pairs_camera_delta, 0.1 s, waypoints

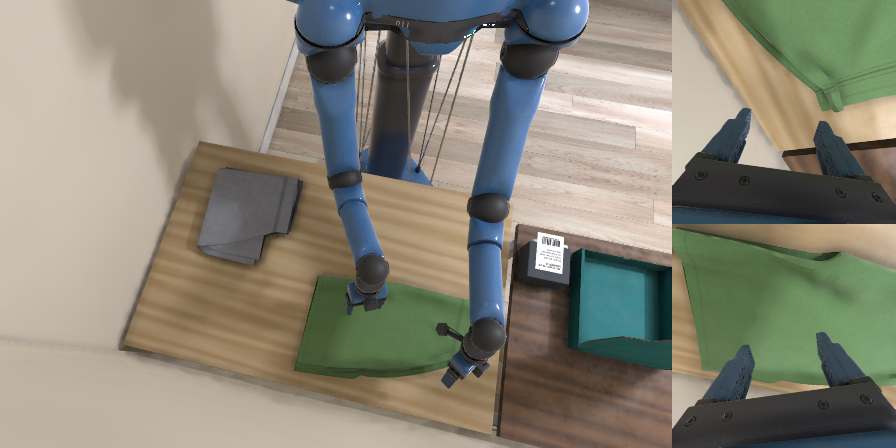R 77 229 1178, -4 54 84, 97 -16 15, 76. L 317 384 1098, -7 63 77, 76 -47 44, 77. Base. Camera 1280, -2 -33 -94

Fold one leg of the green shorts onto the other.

R: position x=+15 y=-13 z=+9 rotation rx=+0.0 ry=+3.5 rz=+5.3 grip=+4 | L: position x=-4 y=-4 z=-5 rotation rx=-0.5 ry=+5.1 rz=+5.6 grip=+3 | base forward=+0 left=+1 turn_left=+0.0
